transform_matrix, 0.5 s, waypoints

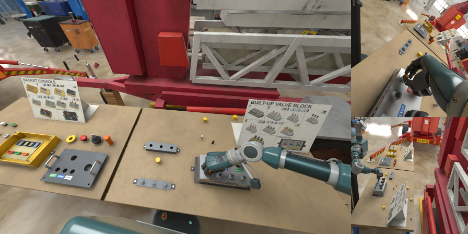R 324 -114 108, -4 7 -100, -16 98 8, 7, tips 15 34 124, 24 60 125, 6 53 124, -10 43 56, -22 42 51. Base. Camera 129 10 696, 64 13 -76, 19 -98 0
matrix: -0.986 -0.160 -0.045 0.324 -0.163 0.984 0.070 -0.114 0.033 0.076 -0.997 0.108; gripper: 0.007; thumb: 0.015 0.034 0.124; index: 0.024 0.060 0.125; middle: 0.006 0.053 0.124; ring: -0.010 0.043 0.056; little: -0.022 0.042 0.051
base: 0.000 0.000 0.000

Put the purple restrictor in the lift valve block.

matrix: -0.986 -0.160 -0.044 0.324 -0.163 0.984 0.070 -0.114 0.032 0.076 -0.997 0.145; gripper: 0.023; thumb: 0.015 0.027 0.124; index: 0.023 0.066 0.125; middle: 0.006 0.066 0.125; ring: -0.010 0.041 0.065; little: -0.022 0.040 0.058
